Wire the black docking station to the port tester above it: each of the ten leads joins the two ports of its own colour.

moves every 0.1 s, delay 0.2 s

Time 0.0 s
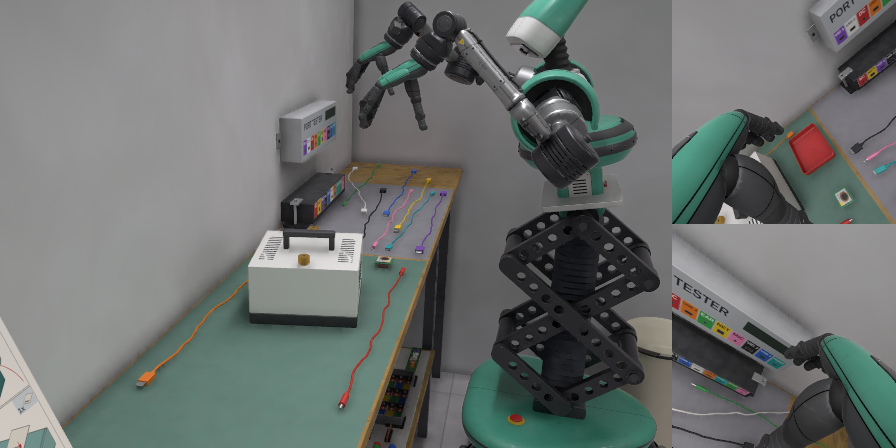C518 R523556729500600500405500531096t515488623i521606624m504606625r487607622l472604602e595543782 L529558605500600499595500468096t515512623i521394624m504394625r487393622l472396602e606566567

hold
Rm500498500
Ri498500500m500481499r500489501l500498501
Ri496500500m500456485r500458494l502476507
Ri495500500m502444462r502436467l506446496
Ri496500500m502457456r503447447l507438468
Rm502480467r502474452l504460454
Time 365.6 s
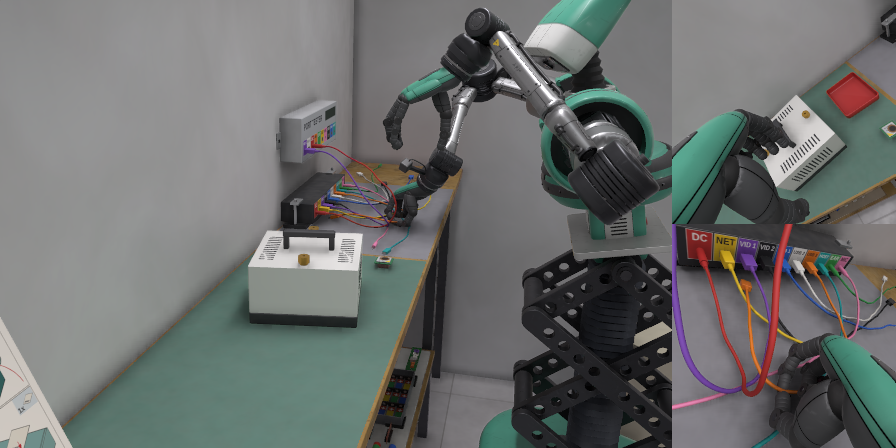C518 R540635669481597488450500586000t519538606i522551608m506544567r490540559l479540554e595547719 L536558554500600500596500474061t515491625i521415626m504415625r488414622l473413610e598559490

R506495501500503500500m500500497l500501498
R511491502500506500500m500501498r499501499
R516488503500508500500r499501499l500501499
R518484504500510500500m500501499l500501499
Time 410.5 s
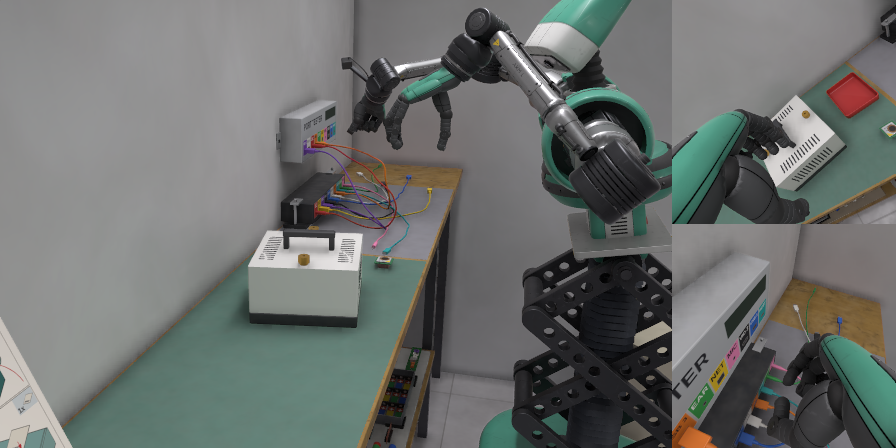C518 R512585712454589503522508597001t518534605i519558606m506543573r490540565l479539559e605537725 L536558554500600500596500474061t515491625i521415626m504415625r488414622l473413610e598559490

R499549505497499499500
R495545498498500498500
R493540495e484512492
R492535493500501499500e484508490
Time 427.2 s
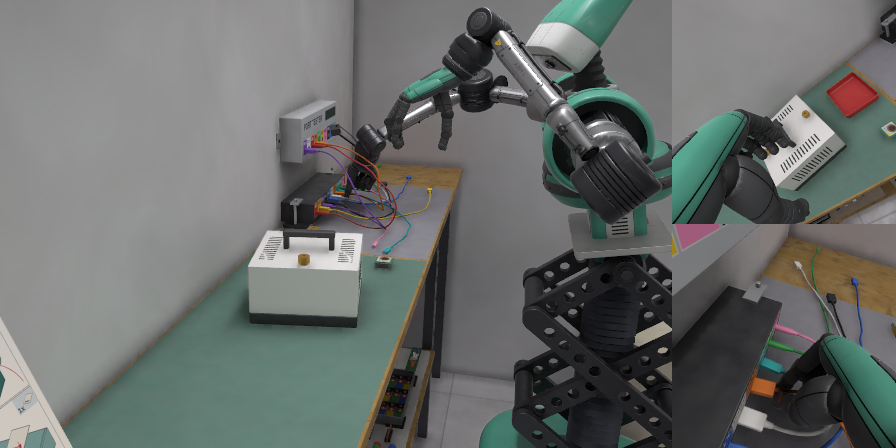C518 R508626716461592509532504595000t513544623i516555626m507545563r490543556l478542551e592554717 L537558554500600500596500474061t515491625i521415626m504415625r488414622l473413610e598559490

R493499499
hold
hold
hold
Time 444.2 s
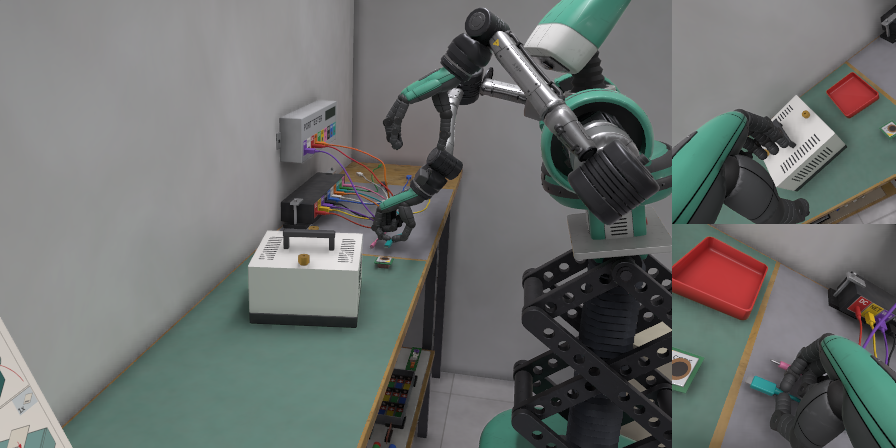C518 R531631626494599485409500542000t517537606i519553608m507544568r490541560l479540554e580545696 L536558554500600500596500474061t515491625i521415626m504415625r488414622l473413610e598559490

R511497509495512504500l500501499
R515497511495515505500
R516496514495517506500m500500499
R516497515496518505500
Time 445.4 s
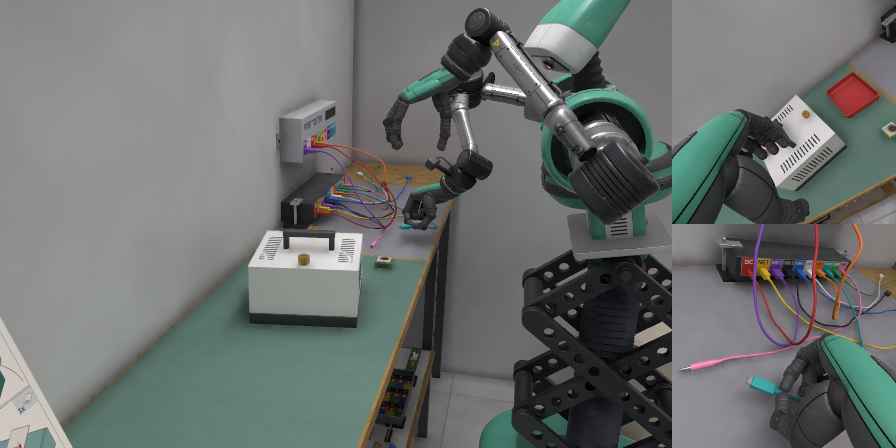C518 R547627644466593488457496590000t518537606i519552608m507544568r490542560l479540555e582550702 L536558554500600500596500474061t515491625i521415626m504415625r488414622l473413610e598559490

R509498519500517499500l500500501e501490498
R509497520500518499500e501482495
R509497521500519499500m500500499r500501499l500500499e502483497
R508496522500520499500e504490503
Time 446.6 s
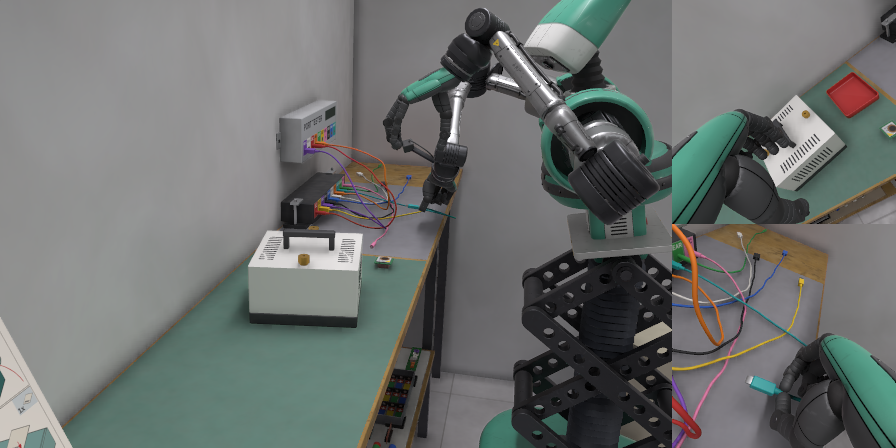C518 R555624673472595515535496593000t518537606i519552608m507544567r490541559l478540554e588542709 L536558554500600500596500474061t515491625i521415626m504415625r488414622l473413610e598559490

R494490535500516499500
R490486543500514499500
R487482546500508499500
R484479546500502500500
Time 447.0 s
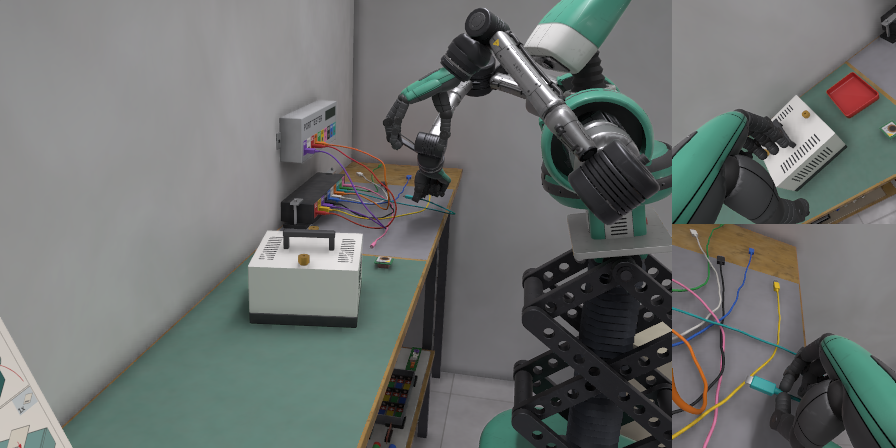C518 R553620687478595520555496583000t518537606i519552608m507544567r490541559l478540554e594542716 L536558554500600500596500474061t515491625i521415626m504415625r488414622l473413610e598559490

R482476544501496502500
R480474542501491502500m500500499l500501499e524488515
R479473541502488502500e526488515
R478472541502487503500m500500501l501500500
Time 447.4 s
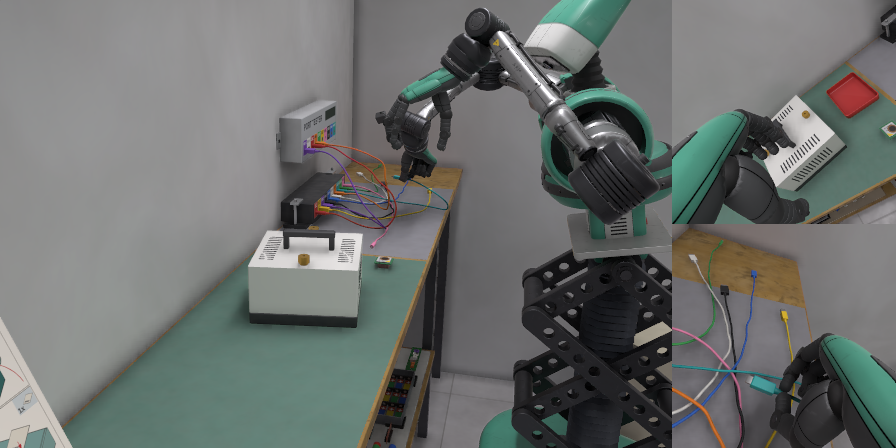C518 R545611706476595519552496585000t518537606i519552608m507544567r490541559l478540554e604538724 L536558554500600500596500474061t515491625i521415626m504415625r488414622l473413610e598559490

R478474539502488503500r500500501l501499501
R476473538501489503500
R474475535501491502500m500500501l500500501
R472475533501492501500m500500501r500500501l500500501
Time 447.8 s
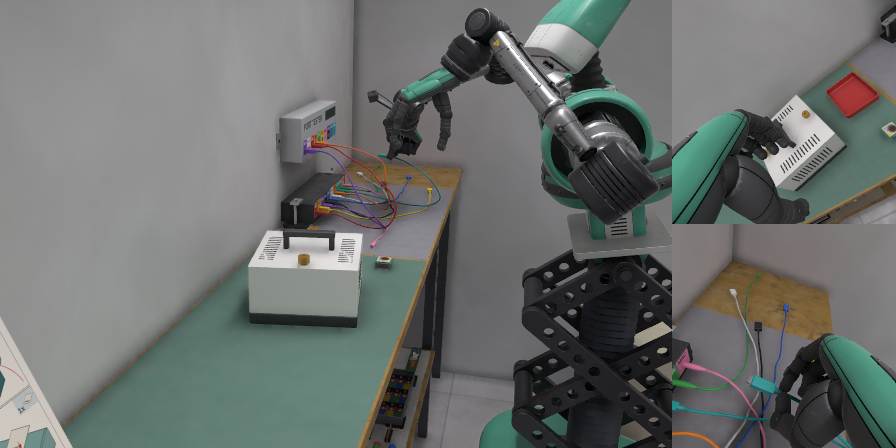C518 R536600723470594516537496593000t518537606i519552608m507544568r490541560l479540554e613536729 L536558554500600500596500474061t515491625i521415626m504415625r488414622l473413610e598559490

R468477528501495501500
R466479525500498500500
R465485520500499498500
R466491515500499497500
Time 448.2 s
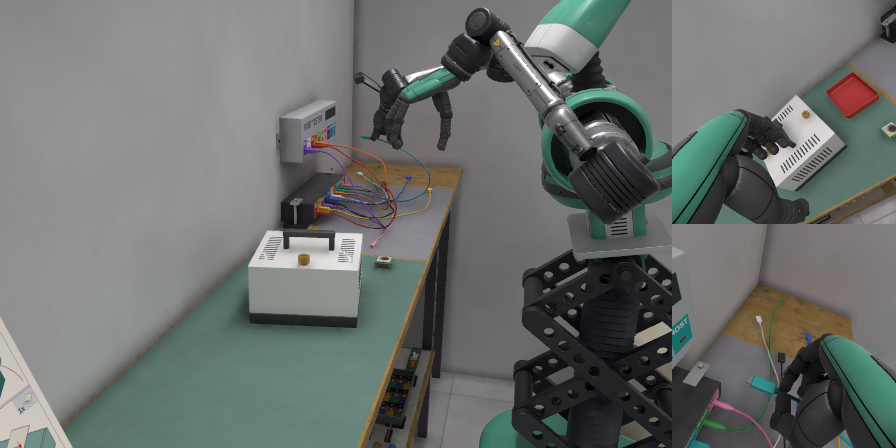C518 R523590735469594514531496595000t518537606i519552608m507544568r490541561l479540555e611535727 L536558554500600500596500474061t515491625i521415626m504415625r488414622l473413610e598559490

R473498509500500496500
R482502505499500496500
R491503501
Rt500504498
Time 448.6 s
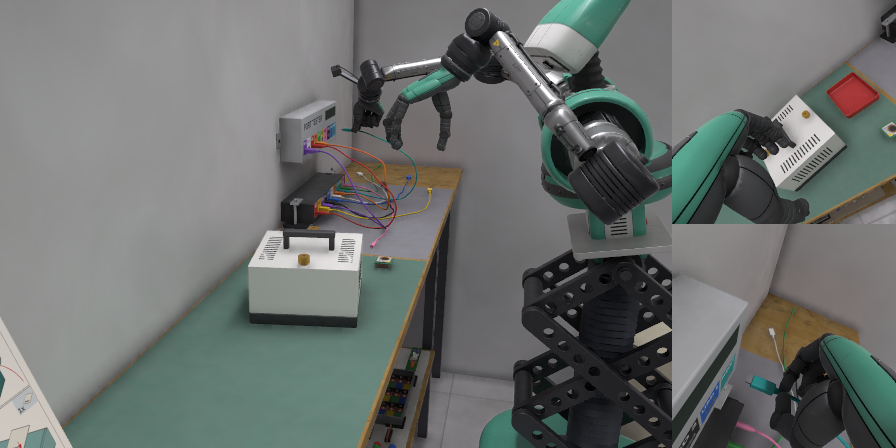C518 R513589741475596512530495595000t518537606i519552608m507544568r490541561l479540555e601536721 L536558554500600499596500474061t515491625i521415626m504415625r488414622l473413610e598559490

Rr500500499
Rm500500499l500500499
Rm500500498r500500498
Rl500501499
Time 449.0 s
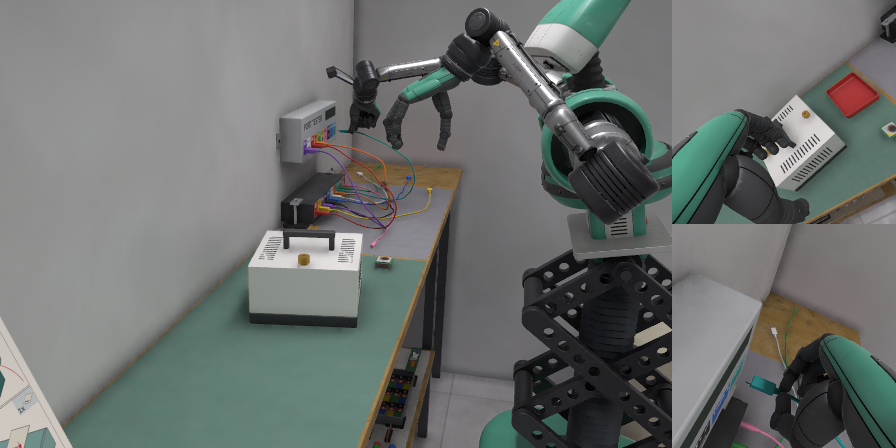C518 R512589740475596512530495595000t518537606i519552608m507544568r490541560l478540555e601536720 L536558554500600500596500474061t515491625i521415626m504415625r488414622l473413610e598559490

hold
R499500500501500500500
R498501500502499501500
R496501500504499502500
R496501500504499502500
R496501500503500501500
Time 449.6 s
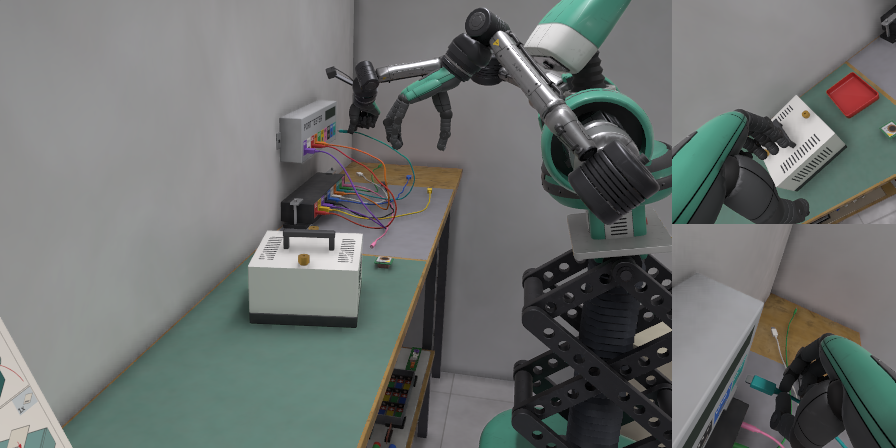C518 R511589741474596514529494596000t518537606i519552608m507544567r490541559l478541554e600536720 L536558554500600500596500474061t515491625i521415626m504415625r488414622l473413610e598559490

hold
hold
hold
hold
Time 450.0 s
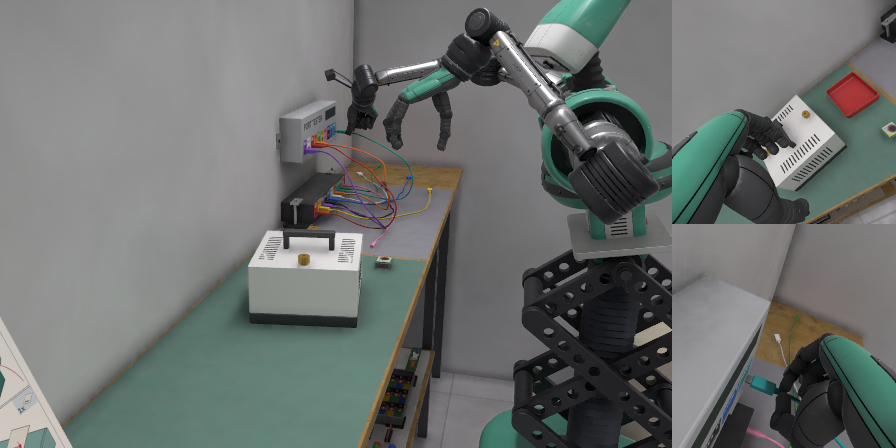C518 R510590741473595518529491595000t518537606i519552608m507544567r490541559l478541554e599536719 L536558554500600500596500474061t515491625i521415626m504415625r488414622l473413610e598559490

R499499500500499500500
R497499501
R496499501
R496500501
Rt501505498i500496498l501500499
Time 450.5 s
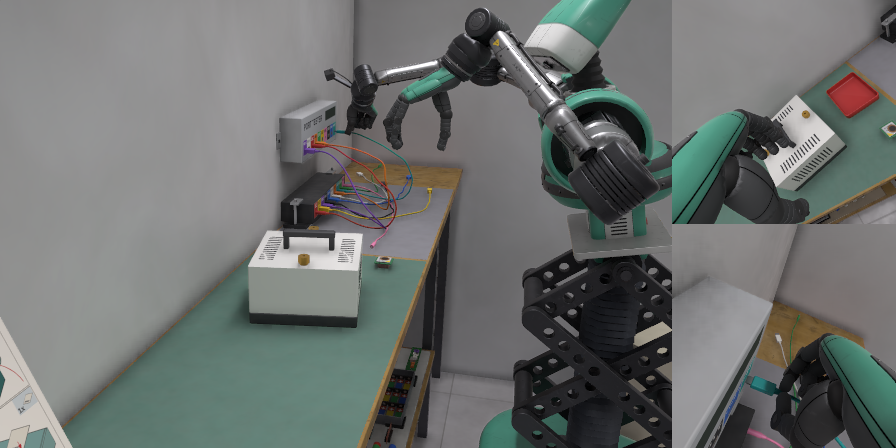C518 R509589741473595517528491595000t517537606i519552608m507544567r490541559l478541554e599536719 L536558554500600500596500474061t515491625i521415626m504415625r488414622l473413610e598559490

Ri501495497m500500499r499501499
Rt502506497
Rt502507497i501494497
Ri501493496
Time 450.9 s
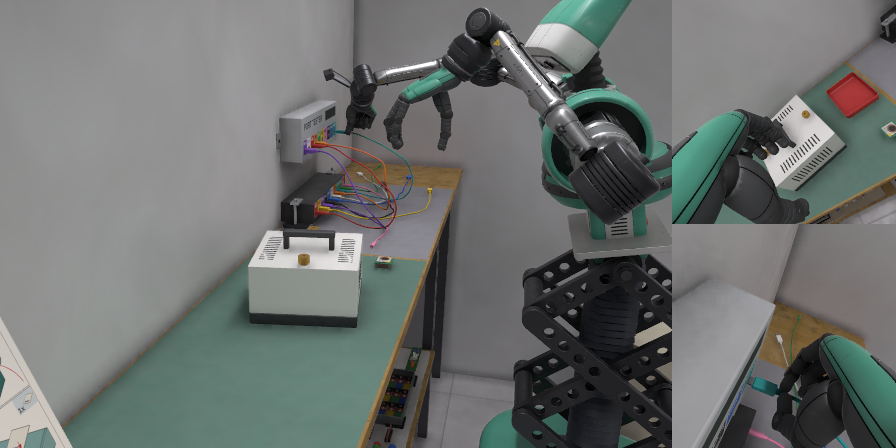C518 R509589741473595517528491595000t516537606i519552608m507544566r490542558l479541553e599536719 L536558554500600500596500474061t515491625i521415626m504415625r488414622l473413610e598559490

Rt502508496
R497499500499501499500t503509496i502492495m500500501r500500501l500500501
R496498501498503498500i502491495m500500502
R494499501498502498500t503510495r500499502
R492499500498501499500i500489493l501499501
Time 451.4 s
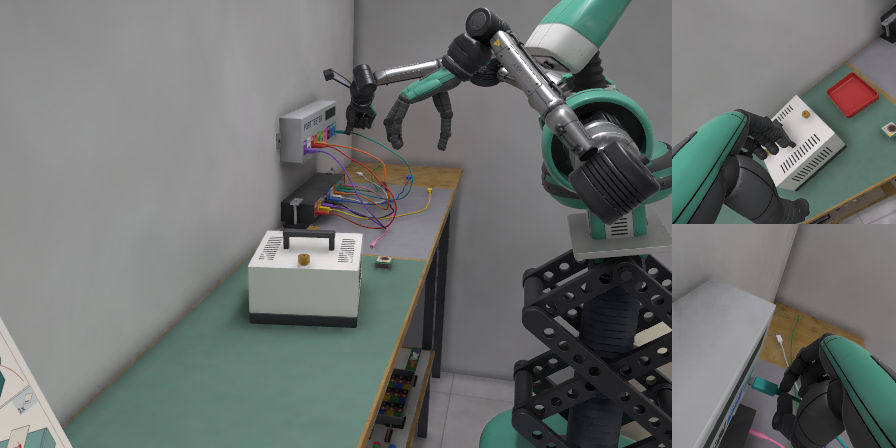C518 R509589741474595517529491595000t516538606i521553609m507544566r490542559l478541553e597537718 L536558554500600500596500474061t515491625i521415626m504415625r488414622l473413610e598559490

R491499501t504511494
R491499501t505512493i503488492
R491500500
hold
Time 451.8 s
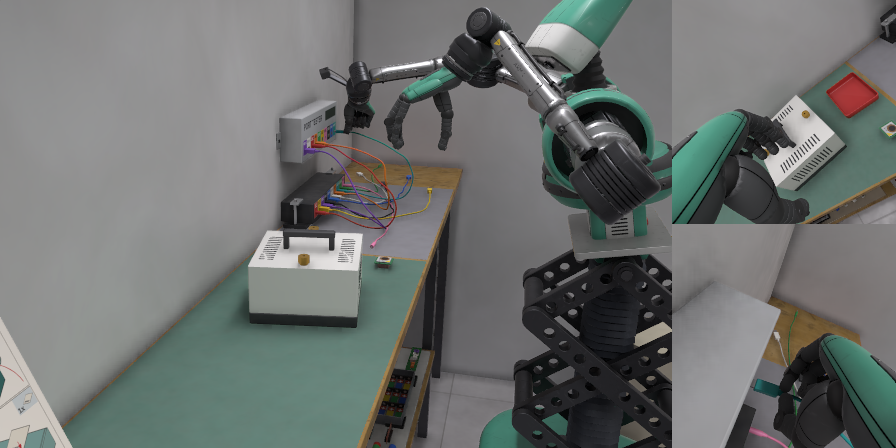C518 R508589742476596515531493595000t514538606i520553608m507544567r490541560l479540555e596537716 L537558554500600500596500474061t515491625i521415626m504415625r488414622l473413610e598559490

Rt505514492i503487491r500501499
hold
Rt505515491i503486490m500500499l500501499
hold
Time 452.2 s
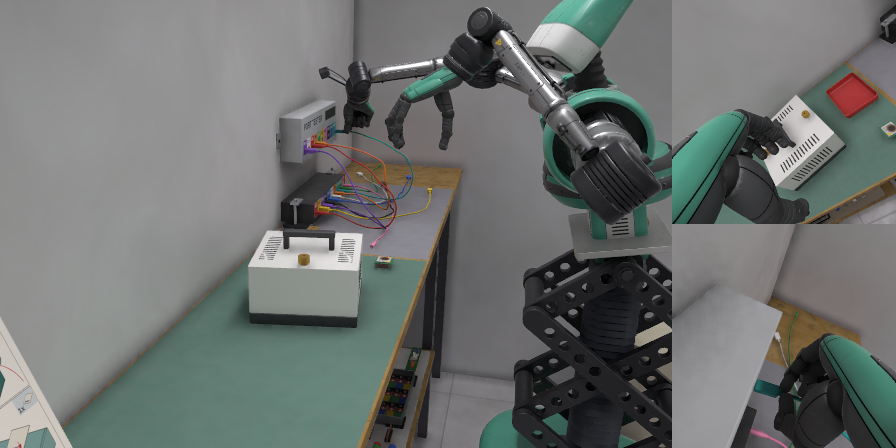C518 R507589742476596515531493595000t514538606i519553608m507544567r490541560l479540555e595537716 L537558554500600500596500474061t515491625i521415626m504415625r488414622l473413610e598559490

Rt505516490i503484489r500500499
hold
R493501499t506517489i504483488m500500499
R493501497
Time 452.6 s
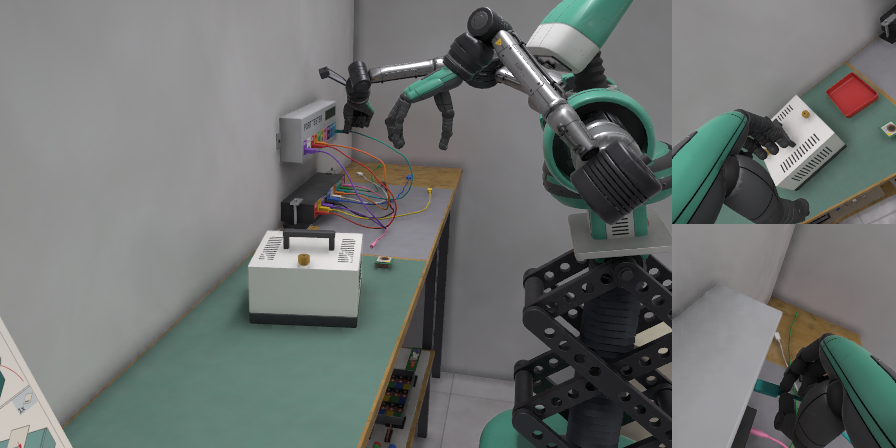C518 R507589742476596515531493595000t514538606i519553608m507544567r490542559l478541554e595537716 L537558554500600500596500474061t515491625i521415626m504415625r488414622l473413610e598559490

R492500497
R491500497t506519488i504482487r500501499l500500499
hold
Rt506520487i505481485m500501499
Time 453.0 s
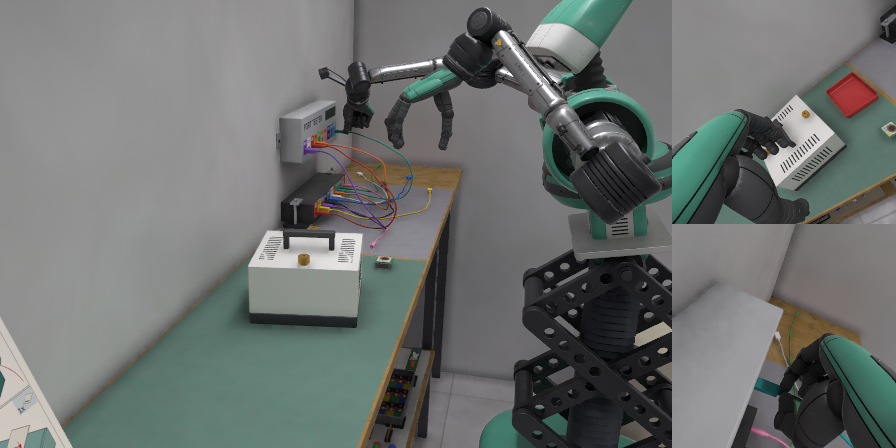C518 R507589741476596515532493595000t514539606i519553609m507544566r490542559l478541554e595538716 L537558554500600500596500474061t515491625i521415626m504415625r488414622l473413610e598559490

hold
Rt506521486i505479484r500500499l501500499
hold
Rt506522485i505478483m500500499
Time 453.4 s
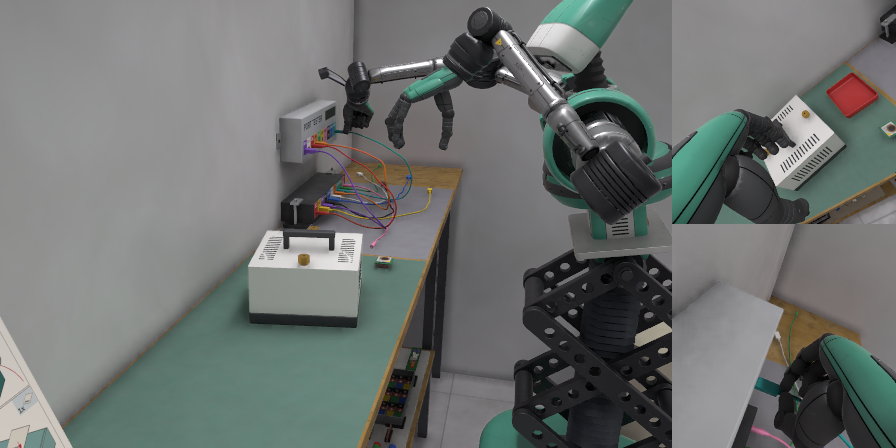C518 R507589741476596515532493595000t514539607i519553609m507545565r490542558l479541552e595538716 L537558554500600500596500474061t515491625i521415626m504415625r488414622l473413610e598559490

R490500499t507522484i506478482r500500499l500501499
R488500500
Rt507523482i506477480m500500499
R490500499
hold
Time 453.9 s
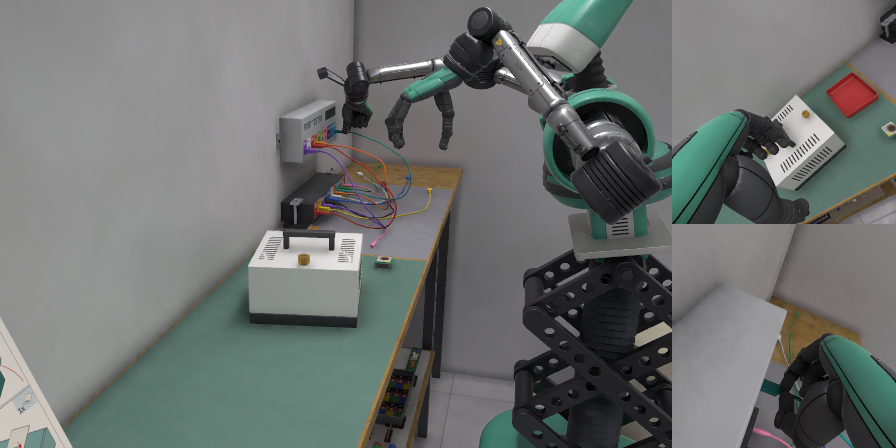C518 R507589741476596515532493595000t514539607i519553609m507545564r490542557l478542551e594538715 L537558554500600500596500474061t515491625i521415626m504415625r488414622l473413610e598559490

hold
R490500499
R489500499
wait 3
R495500500t506521484i505479482
R500500500t505510494i503490491m499499504r500499502l501499503
R501500499t504496499i500505497m499500507r500498507l501497505
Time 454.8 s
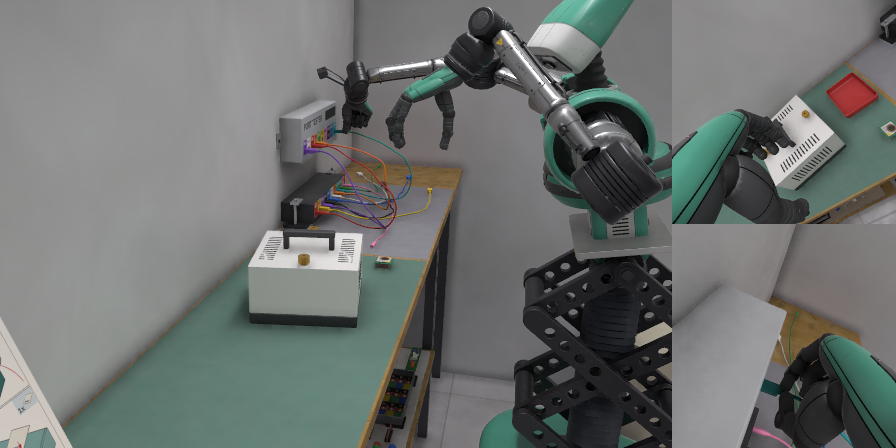C518 R506589741476596515532493595000t514540607i519553609m507545563r490542557l478542551e594538715 L537558554500600500596500474061t515491625i521415626m504415625r488414622l473413610e598559490

Rt503490500i499511499m499499510r500499505l500498504
R500499499t503488501i499512500r500499503
Rt502489502m500499504r500500502l500500502
R501495500t500497500i499502500m500500502
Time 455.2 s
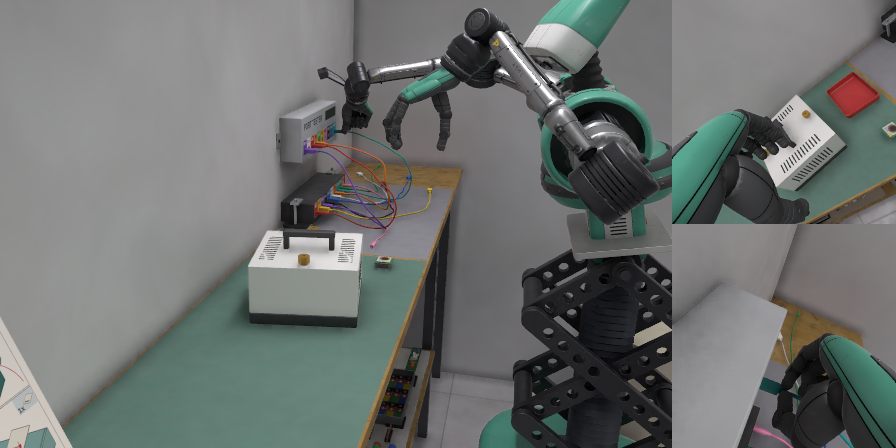C518 R506589741475596515531493595006t517532606i518562608m506544573r490541562l478539556e595537716 L536558554500600500596500474061t515491625i521415626m504415625r488414622l473413610e598559490

R503490500500500502500i500499500r500500502
R506487500500500508500r500500502l500500502
R509489500499501513500r500500502
R509492499499501514500t500501500
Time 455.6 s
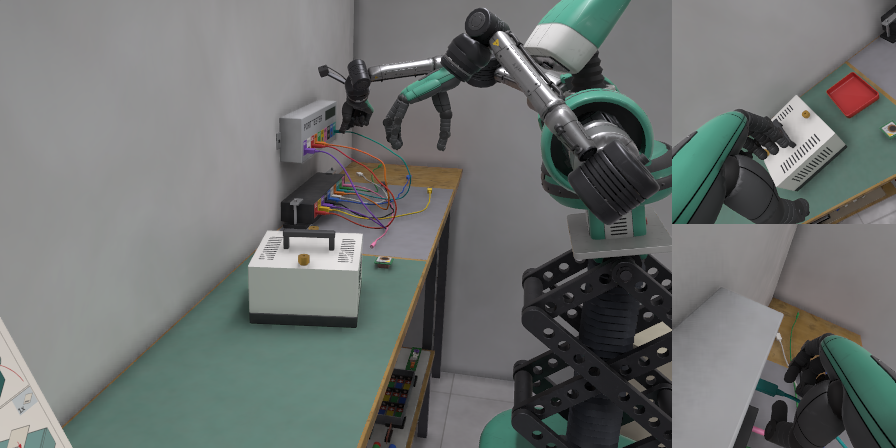C518 R507586741473595515531494595010t518529606i518565608m506543574r490541564l478539557e598536718 L536558554500600500596500474061t515491625i521415626m504415625r488414622l473413610e598559490

R507494500499500511500l501500501
R503497500500500506500
hold
hold
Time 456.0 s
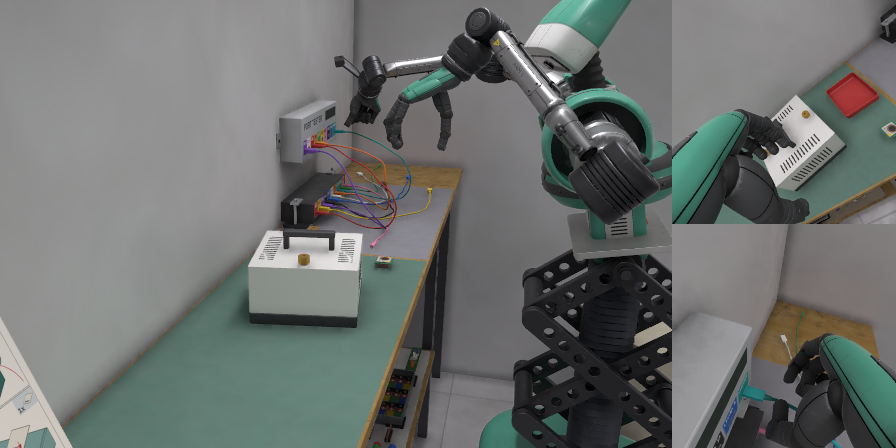C518 R510583741457589515532500595009t518530606i518565608m506543574r490541566l479539559e606535724 L536558554500600500596500474061t515491625i521415626m504415625r488414622l473413610e598559490

hold
R506501501500502499500t500502500i500498500
R512502503499505499500t500503499i500497499m500500499
R521503506499510499500t500501500i500498500m501500500
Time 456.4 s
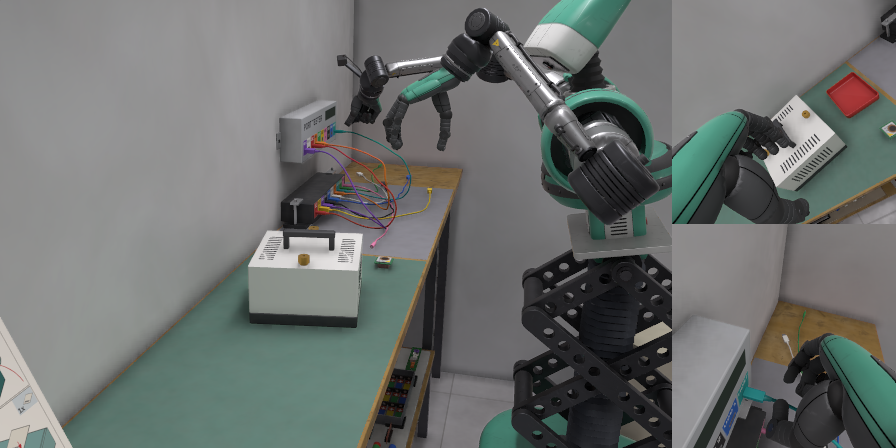C518 R510583741457589515532500595009t518530606i518565608m506543574r490541566l479539559e606535724 L536558554500600500596500474061t515491625i521415626m504415625r488414622l473413610e598559490

R530504508499513499500t500502499i500497499m500500499
R536506509499516498500t500506497i501493497m500500497r500500497l500500498e513499508
R539507510499518498500t500499500i500499500m499500500r500499500l500499500e513500508
R538508510499519498500t500498501i500502501m500500501r500500501l500500501e512501507
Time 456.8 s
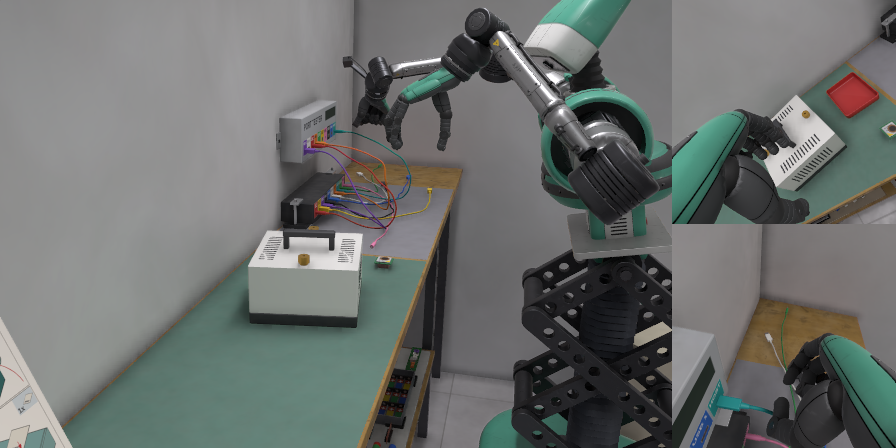C518 R520584743460590520546500589005t518532606i518562607m506543574r490541566l479539559e611535727 L536558554500600500596500474061t515491625i521415626m504415625r488414622l473413610e598559490

R536511509498518497500
R533513509498518497500t500499501
R532516508498519497500
R530518507498519497500
